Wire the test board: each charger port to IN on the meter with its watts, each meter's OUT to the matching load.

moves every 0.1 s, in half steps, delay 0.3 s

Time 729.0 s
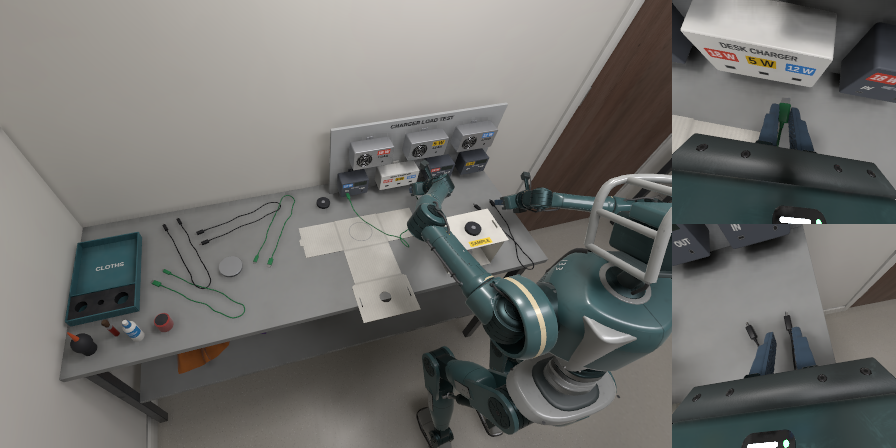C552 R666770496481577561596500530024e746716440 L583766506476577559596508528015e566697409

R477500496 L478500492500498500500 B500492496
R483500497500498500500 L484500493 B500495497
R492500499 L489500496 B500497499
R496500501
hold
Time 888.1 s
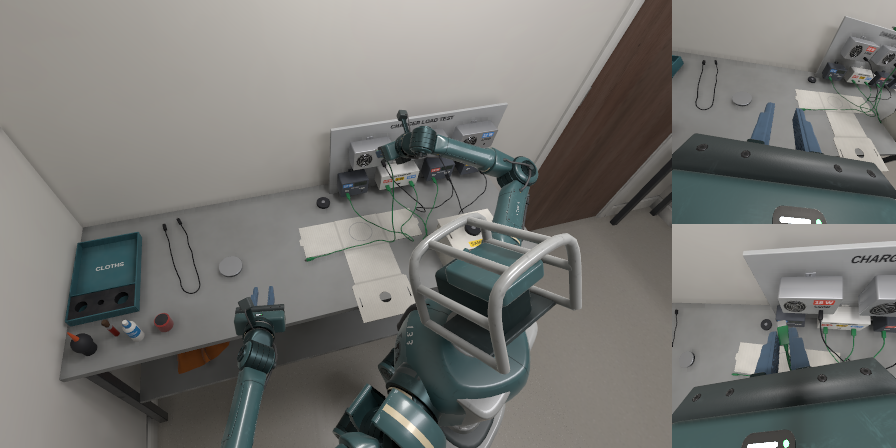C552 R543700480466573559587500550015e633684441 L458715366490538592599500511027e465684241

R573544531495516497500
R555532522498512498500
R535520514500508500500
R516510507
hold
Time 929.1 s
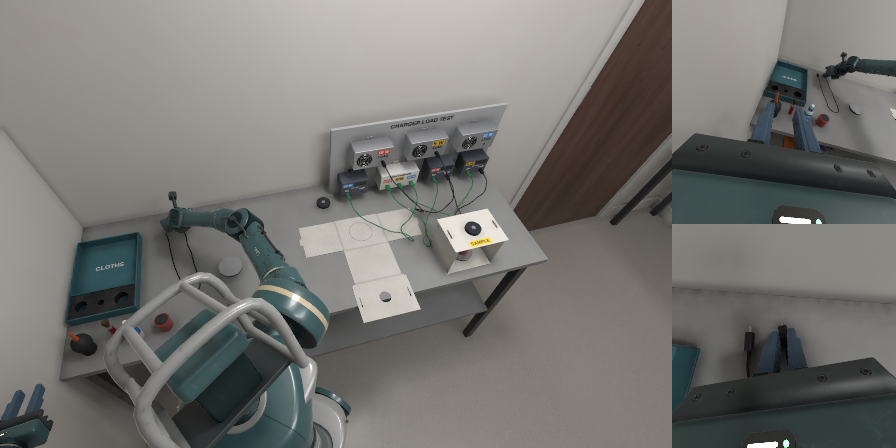C552 R359781469462576553581501558011e441709410 L343715304466538586593500536027e382684184

R506436491
R511420482502500502500
R516412475505502503500e546438526
R521406470505502503500
R524404465505502503500
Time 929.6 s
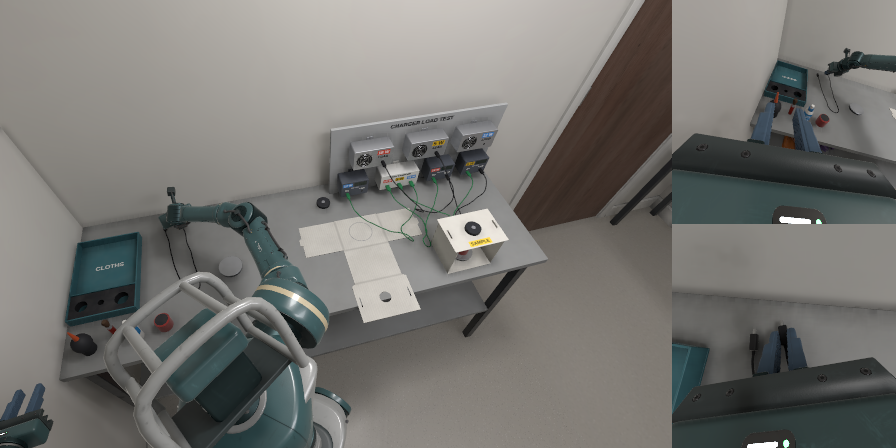C552 R360771468462576553582500558011e448701415 L343715304467538586593500536027e382684184

R524404463505502503500
R522404463505500503500
R522404463505500503500
R524402465505502503500
R524402467505500503500e535466502
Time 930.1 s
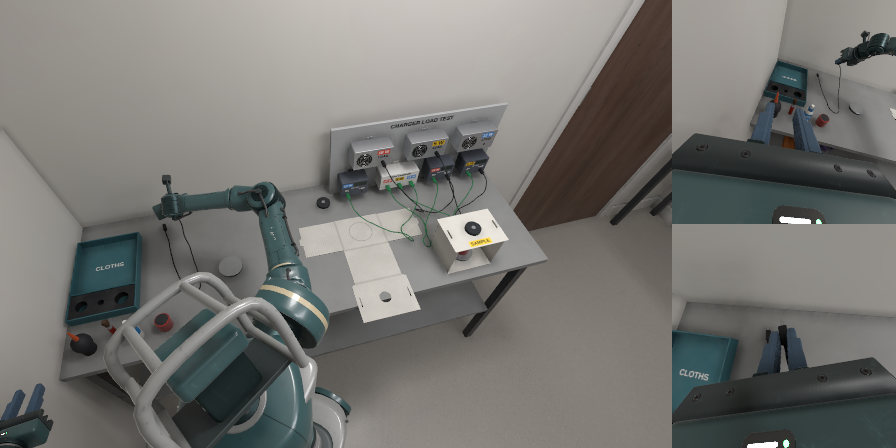C552 R366746459460572557582500557011e461688420 L343715304467538586593500536027e382684184

R523400471507498503500e535466500
R524400477507498505500
R525400481507498505500
R525400481507496505500
R525398481509496506500
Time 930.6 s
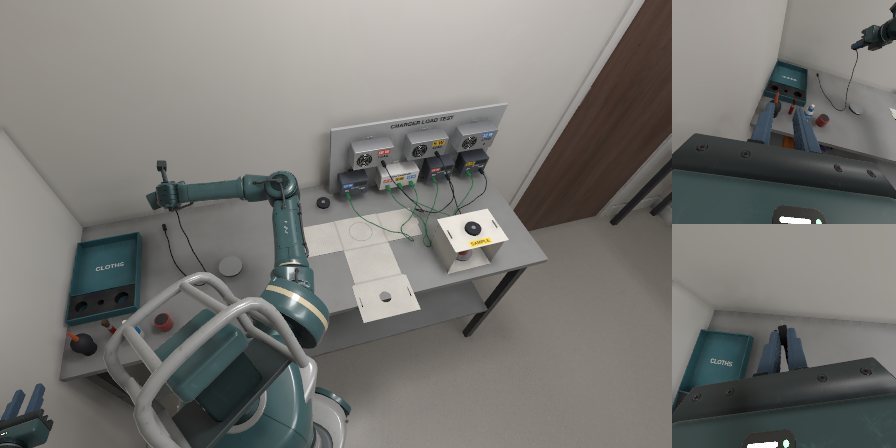C552 R373720450458568560582500558011e472680420 L343715304467538586593500536027e382684184

R525398481509496506500
R527400483507496505500e523474494
R527400483507496505500
R527398483509498506500
R528398487509498506500
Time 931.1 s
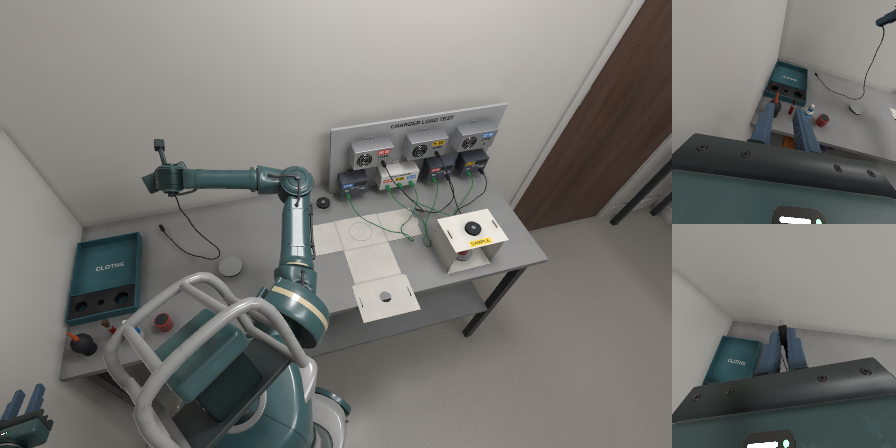C552 R380693445452560564580500560011e479675420 L343715304467538586593500536027e382684184

R528400489509498506500
R531400492510500508500
R533402494510500508500e512472490
R531408494509500506500
R528418495507500507500
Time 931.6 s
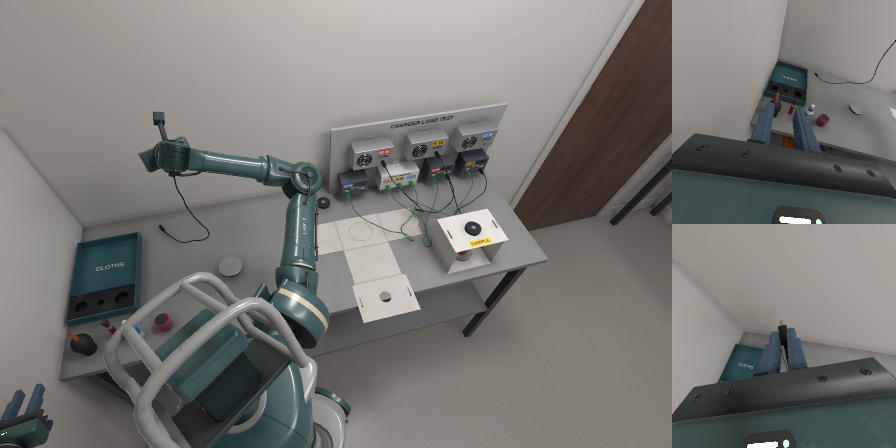C552 R387666442447552567578500562011e483670418 L343715304467538586593500536027e382684184

R520440496505500505500
R512462498505500503500
R504482499
R500494500
hold
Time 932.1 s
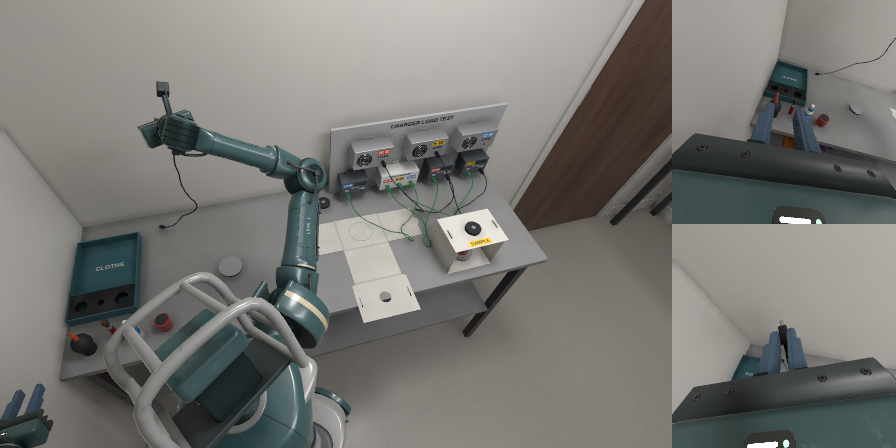C552 R395646440444544570578500562011e484665416 L343715304466538586593500536027e382684184

hold
hold
hold
hold
hold
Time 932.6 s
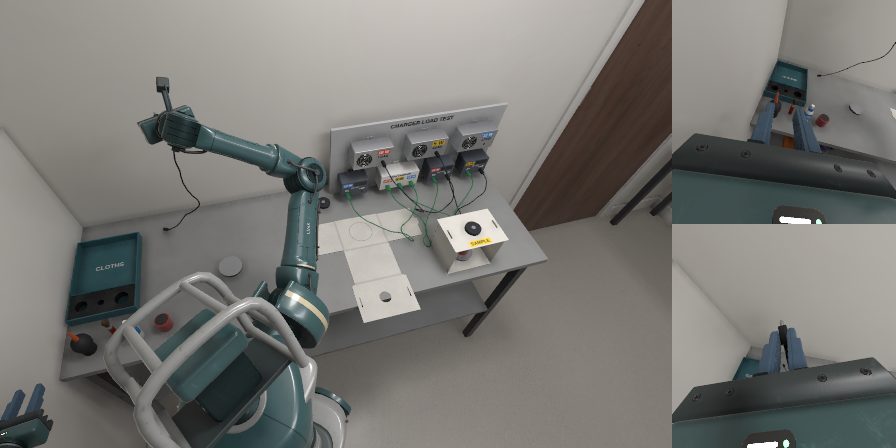C552 R395644440444544571578500562011e484665416 L343715304466538586593500536027e382684184

hold
hold
B499499499
B494494497
B486487493
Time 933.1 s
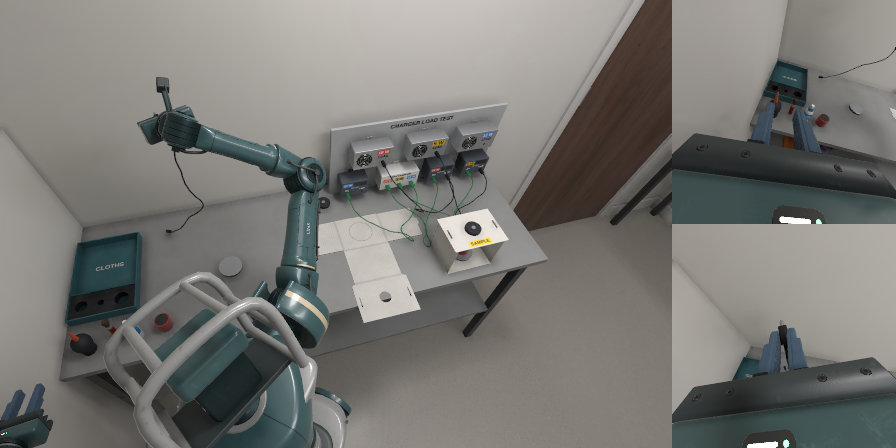C552 R395644440444544570578500562011e484665416 L343715304466538586593500536027e382684184

B477479489
B471473486
B467469484
B464468483
B464468483
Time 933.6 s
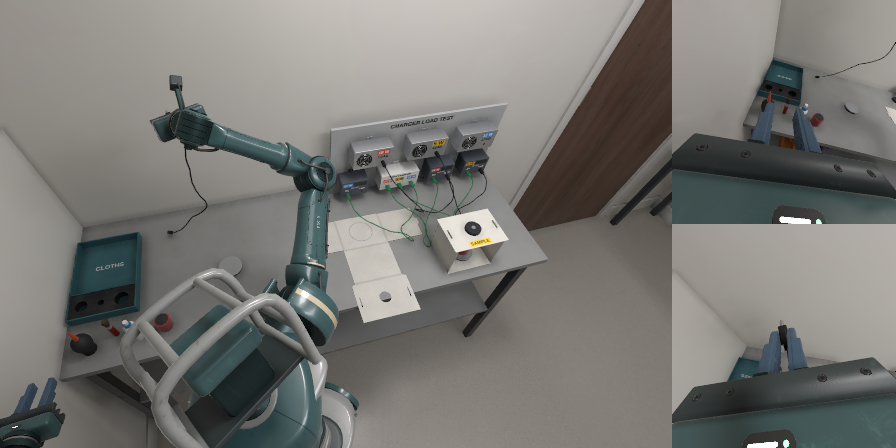C552 R407644445446544572580500560011e499665419 L352715310469538587594500534027e390684191

B466470484
B471473485
R498500500 B477479488
B485486492
B493494497
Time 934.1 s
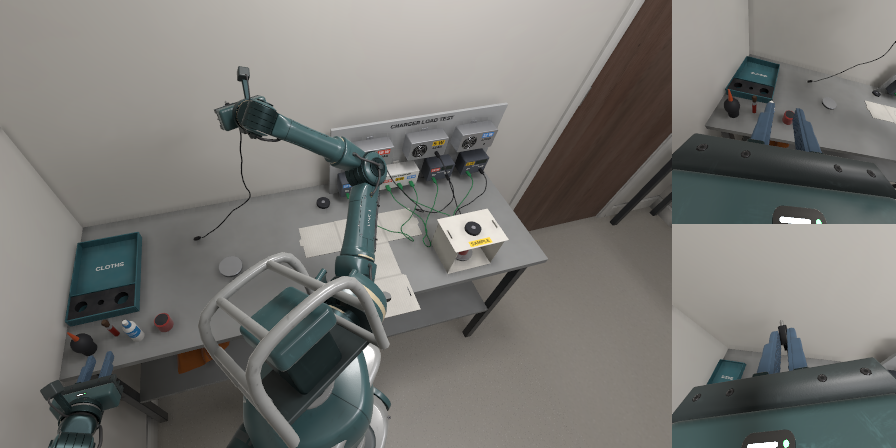C552 R441644456450544575583500555011e530665425 L378715324474538589596500528027e407684203

B496496498
B493492496
B487484492
B480477488
B475472486
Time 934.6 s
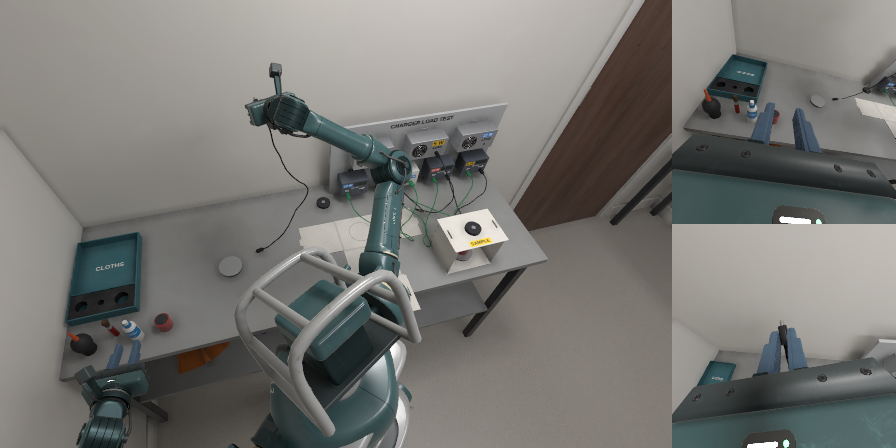C552 R452644460452544576584500554011e540665426 L386715329476538589597499526027e413684207

R502500500 B471468484
B470467483
B470467483
B472469484
B475472485
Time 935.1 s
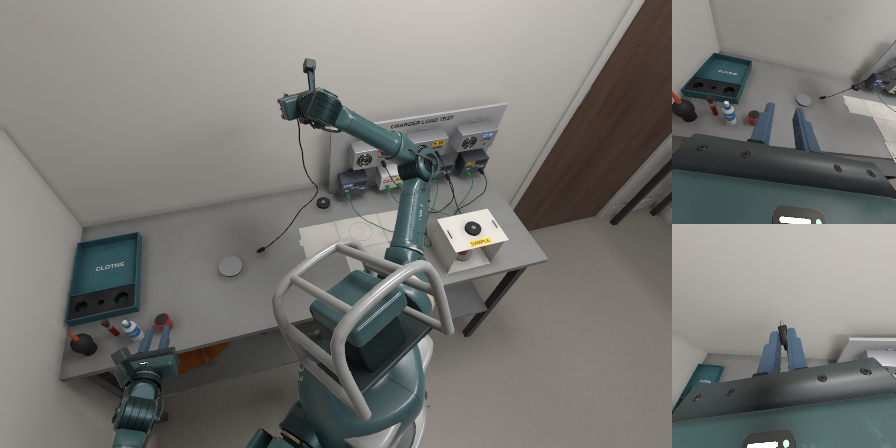C552 R478644468456544578587500549011e565665430 L405715341480538591598500521027e427684218

B479477488
B485483491
B491490495
hold
hold
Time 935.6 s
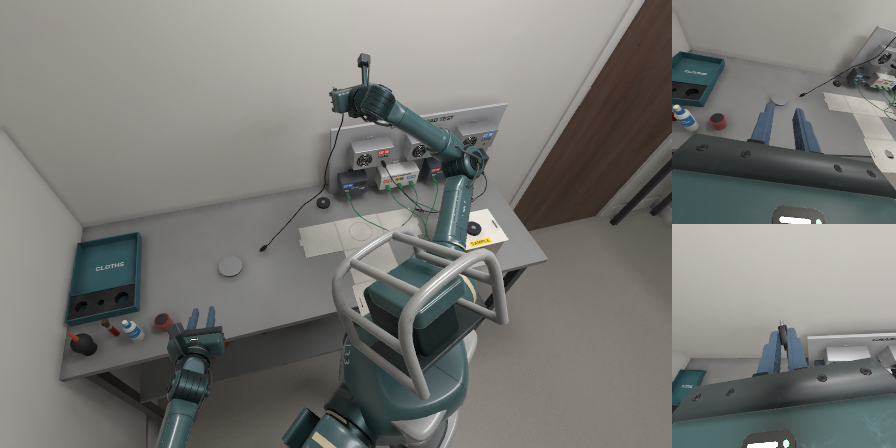C552 R506644476460544581589500545011e589665433 L427715353485538591599500516027e441684228

hold
hold
hold
hold
hold
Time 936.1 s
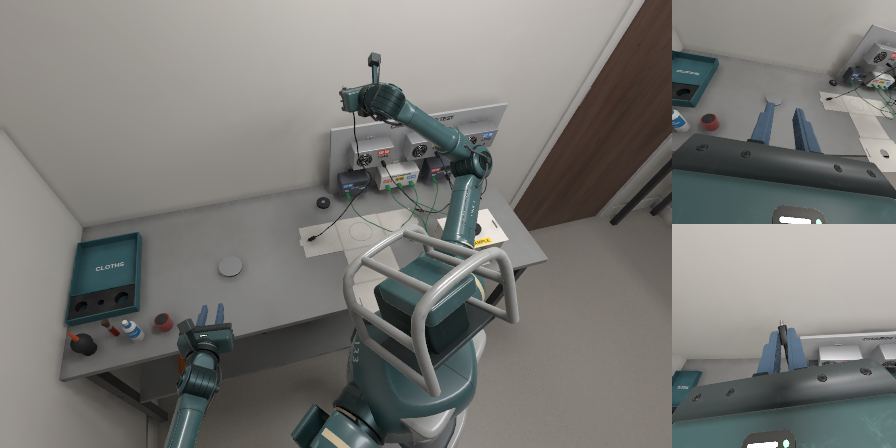C552 R509644476460544581590500544011e591665433 L429715354486538592599500516027e441684229

hold
hold
R505512495
R510526490496500499500
R519548480493502497500
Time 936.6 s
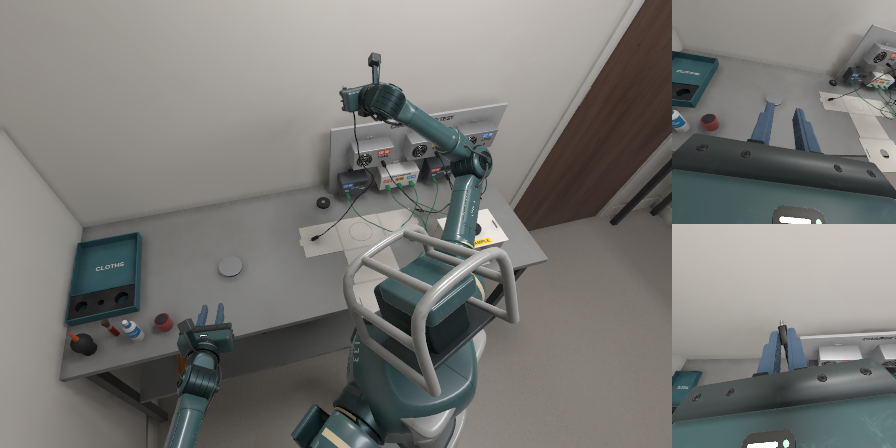C552 R509644476460544581590500544011e591665433 L429715354486538592599500516027e441684229

R525568473491502496500
R532584466489502494500
R536592463487502494500
R536594463487504494500
R535594467485504495500
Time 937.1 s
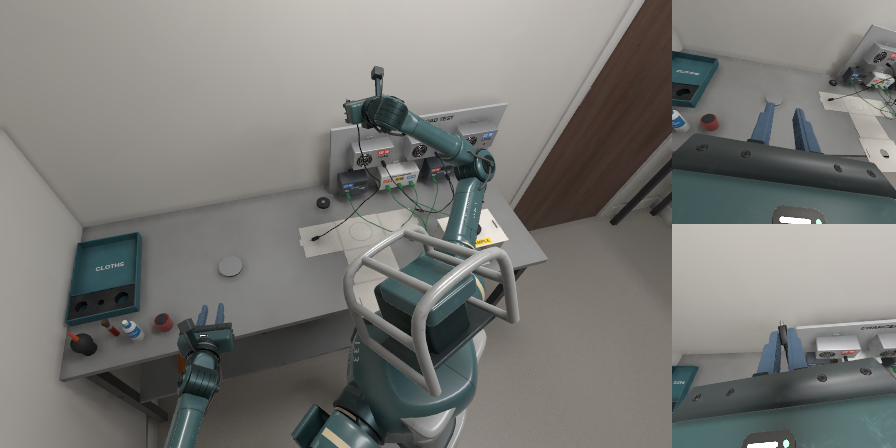C552 R513656471462548579590500543011e597672434 L429715354486538592599500515027e441684229

R534598475484504493500
R536600485487504494500
R536600497487504494500
R536600506487506494500
R534602508487506494500
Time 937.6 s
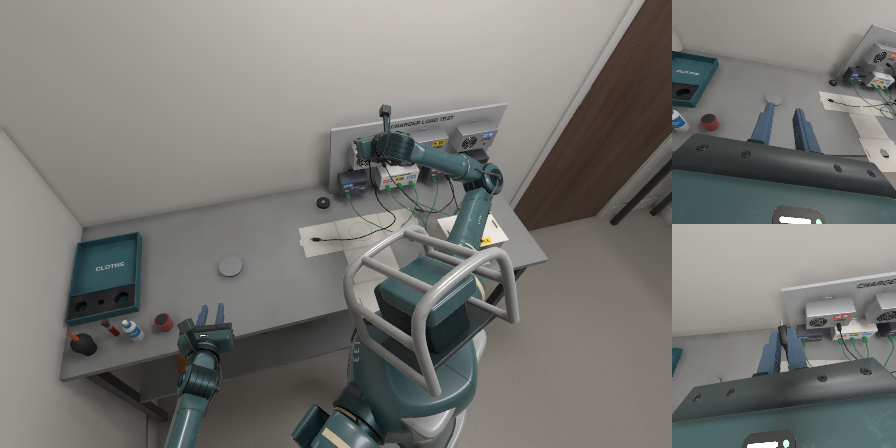C552 R523681463468559574592500540011e607685433 L429715354486538592599500515027e441684229

R532602510489506496500
R531600515489506496500
R528596517489506496500e527536479 Le500498500
R519590525491506496500
R511582535493504497500
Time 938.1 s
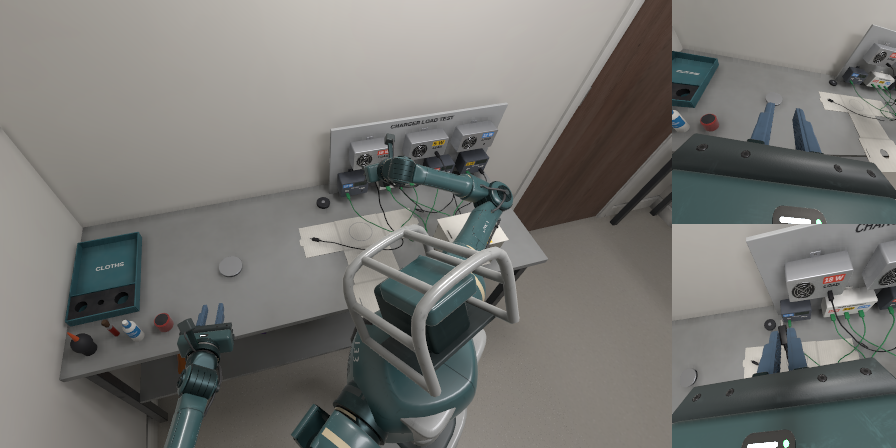C552 R532708465474568568594500535011e618697427 L429715354486538592599500515027e441684229

R506580542493504497500
R503574546496504499500
R501572549496504499500
R501574549496502499500
R500578545496502499500
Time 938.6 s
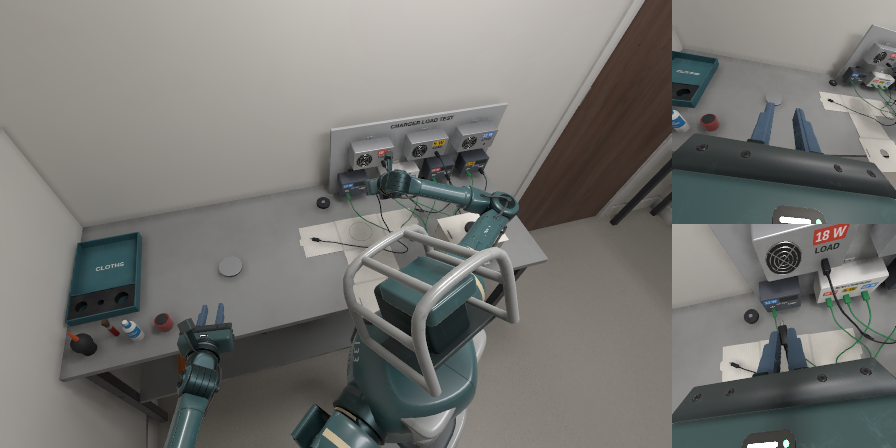C552 R536731474479574564595500531011e620700426 L429715354486538592599500516027e441683229

R500580543
R497582539498502500500
R495580538
R493568530
R496552523
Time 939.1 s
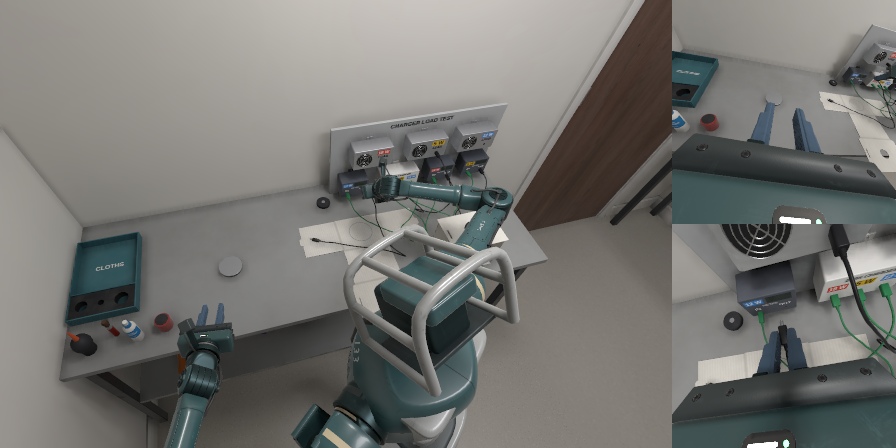C552 R535752486482576562596500529011e615697429 L429715354486538592599500516027e441684229

R497532517
R498518511
hold
hold
hold
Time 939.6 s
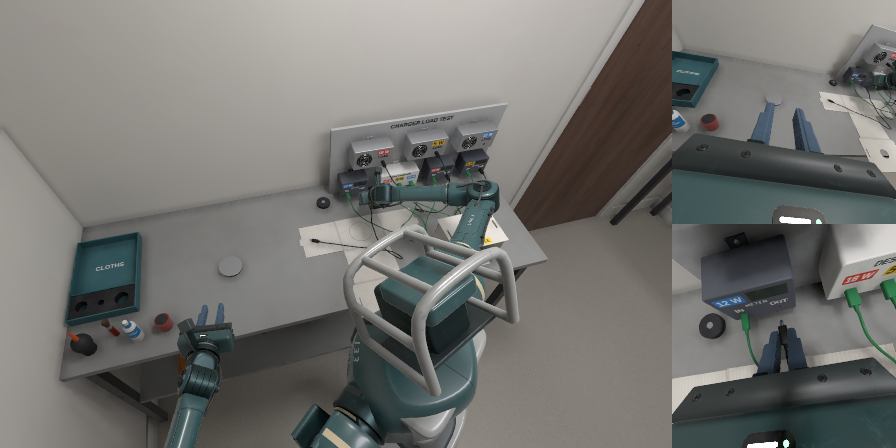C552 R534767493482577562596500528011e608696433 L429715354486538592599500516027e441684229

hold
hold
R498498500
hold
hold
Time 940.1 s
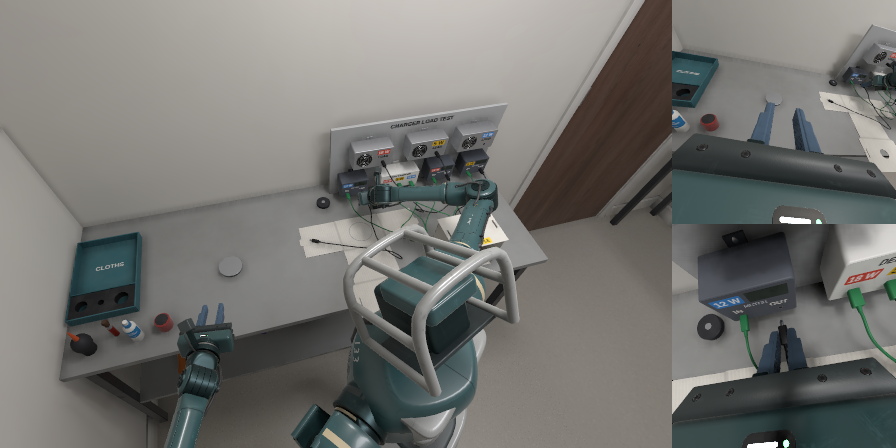C552 R534767493482577562596500528011e608696433 L429715354486538592599500516027e441684229

hold
hold
hold
hold
hold
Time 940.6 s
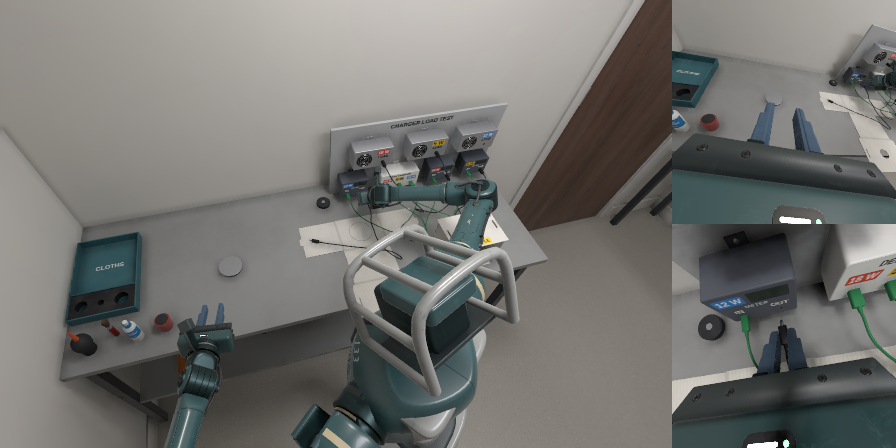C552 R534767493482577562596500528011e608696433 L429715354486538592599500516027e441683229

hold
hold
hold
hold
R499506506
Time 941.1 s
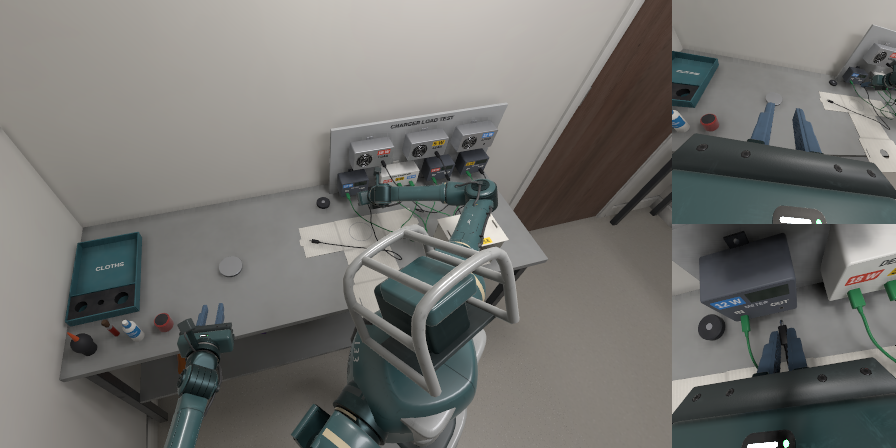C552 R534767493482577562596500528011e608696433 L429715354486538592599500516027e441683229

R499510514
R498512521
R496512521
R495508519
R495502517
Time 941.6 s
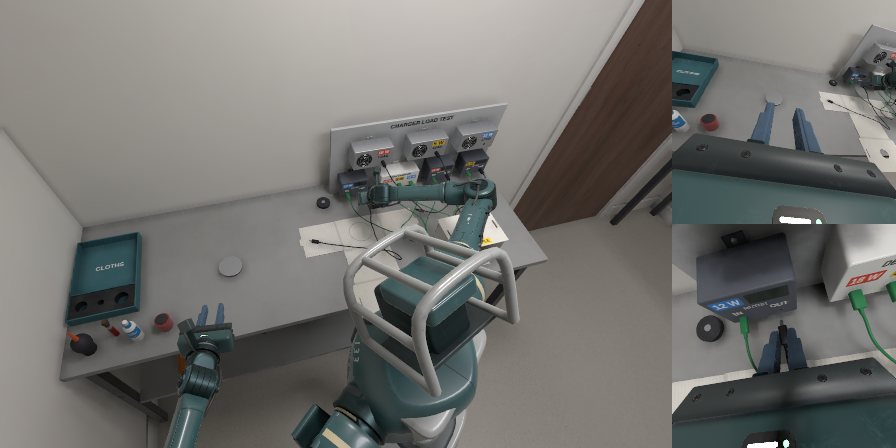C552 R533768495482577561596500528011e606696434 L429715354486538592599500516027e441683229

R497500515e495504505
R496500513e495504505
Re496502503
hold
hold
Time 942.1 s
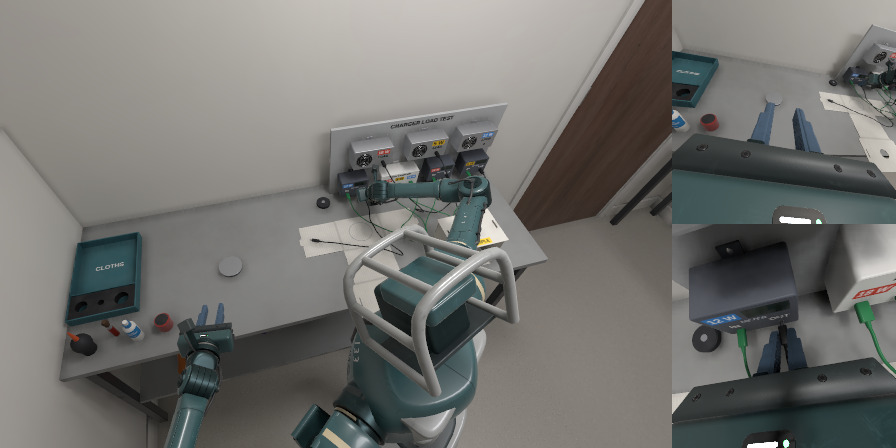C552 R533769499482577561596500528011e603696436 L429715353486538592599500516027e442684229

hold
hold
hold
hold
hold
